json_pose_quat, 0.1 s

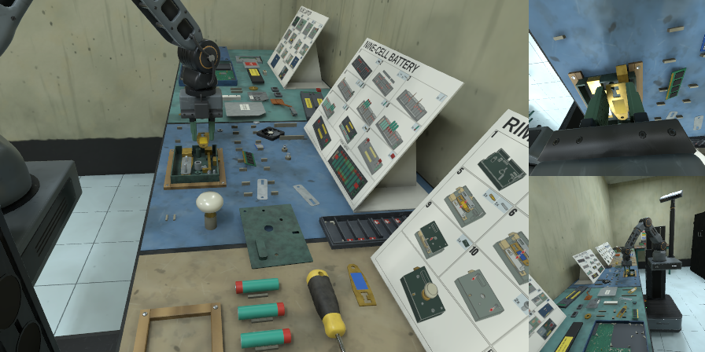R 323 -356 863, 1 0 -100, 2 -100 0, 29. Base. Camera -488 -370 1225, 85 -15 -51, -15 -99 4
{"arm": {"position": [0.323, -0.356, 0.863], "rotation": [0.001, -1.000, -0.008, -0.004], "gripper": 0.029}, "base": [0.000, 0.000, 0.000]}

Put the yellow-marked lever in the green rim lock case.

{"arm": {"position": [0.279, -0.333, 0.861], "rotation": [0.004, -1.000, -0.004, -0.001], "gripper": 0.000}}
